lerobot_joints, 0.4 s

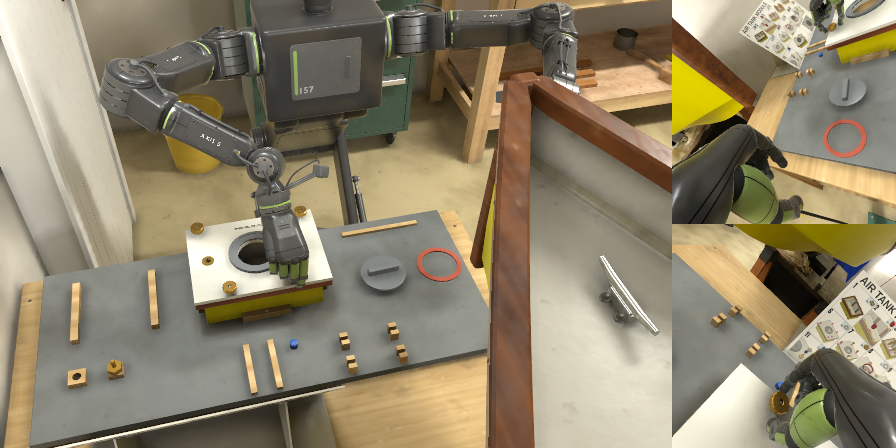R joints 114 42 -123 107 66 -51 70, 539 -169 130, 0 -1 -100, 99 12 0, 18, tips 15 23 124, 15 70 125, 6 43 73, -10 39 64, -21 39 58. L joints 113 68 -110 99 112 -55 -22, 497 295 191, 1 0 -100, -68 73 -1, 22, tips 15 -21 124, 15 -73 125, 7 -43 74, -10 -40 66, -21 -39 60. Torso joints 376. Base. Camera 1373 -309 1095, -69 18 -70, 25 97 1
{"right_j1.pos": 113.6, "right_j2.pos": 41.9, "right_j3.pos": -122.6, "right_j4.pos": 106.9, "right_j5.pos": 65.6, "right_j6.pos": -51.2, "right_j7.pos": 69.7, "right_grip.pos": 19, "right_thumb_x.pos": 14.7, "right_thumb_y.pos": 23.2, "right_thumb_z.pos": 124.2, "right_index_x.pos": 15.3, "right_index_y.pos": 69.9, "right_index_z.pos": 125.3, "right_middle_x.pos": 6.4, "right_middle_y.pos": 43.0, "right_middle_z.pos": 72.9, "right_ring_x.pos": -10.1, "right_ring_y.pos": 39.3, "right_ring_z.pos": 63.9, "right_little_x.pos": -21.3, "right_little_y.pos": 39.4, "right_little_z.pos": 58.5, "left_j1.pos": 113.3, "left_j2.pos": 68.1, "left_j3.pos": -110.1, "left_j4.pos": 98.6, "left_j5.pos": 111.5, "left_j6.pos": -54.9, "left_j7.pos": -22.0, "left_grip.pos": 23, "left_thumb_x.pos": 15.3, "left_thumb_y.pos": -20.9, "left_thumb_z.pos": 124.3, "left_index_x.pos": 14.9, "left_index_y.pos": -73.1, "left_index_z.pos": 125.4, "left_middle_x.pos": 6.7, "left_middle_y.pos": -43.1, "left_middle_z.pos": 74.3, "left_ring_x.pos": -9.7, "left_ring_y.pos": -40.1, "left_ring_z.pos": 66.1, "left_little_x.pos": -21.0, "left_little_y.pos": -39.4, "left_little_z.pos": 59.8, "t1.pos": 376.1, "forward.pos": 0.0, "left.pos": 0.0, "turn_left.pos": 0.0}

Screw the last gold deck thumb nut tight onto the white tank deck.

{"right_j1.pos": 110.3, "right_j2.pos": 46.5, "right_j3.pos": -119.4, "right_j4.pos": 98.4, "right_j5.pos": 94.6, "right_j6.pos": -37.8, "right_j7.pos": 11.9, "right_grip.pos": 19, "right_thumb_x.pos": 14.8, "right_thumb_y.pos": 23.2, "right_thumb_z.pos": 124.1, "right_index_x.pos": 15.2, "right_index_y.pos": 68.9, "right_index_z.pos": 125.2, "right_middle_x.pos": 6.5, "right_middle_y.pos": 43.5, "right_middle_z.pos": 73.8, "right_ring_x.pos": -10.1, "right_ring_y.pos": 39.8, "right_ring_z.pos": 65.9, "right_little_x.pos": -21.3, "right_little_y.pos": 39.4, "right_little_z.pos": 59.3, "left_j1.pos": 113.5, "left_j2.pos": 68.1, "left_j3.pos": -110.0, "left_j4.pos": 98.5, "left_j5.pos": 111.6, "left_j6.pos": -55.1, "left_j7.pos": -21.9, "left_grip.pos": 23, "left_thumb_x.pos": 15.0, "left_thumb_y.pos": -20.2, "left_thumb_z.pos": 124.3, "left_index_x.pos": 14.9, "left_index_y.pos": -72.8, "left_index_z.pos": 125.4, "left_middle_x.pos": 6.6, "left_middle_y.pos": -43.1, "left_middle_z.pos": 74.5, "left_ring_x.pos": -9.7, "left_ring_y.pos": -40.6, "left_ring_z.pos": 65.5, "left_little_x.pos": -20.8, "left_little_y.pos": -39.4, "left_little_z.pos": 59.9, "t1.pos": 374.4, "forward.pos": 0.1, "left.pos": 0.0, "turn_left.pos": 0.0}
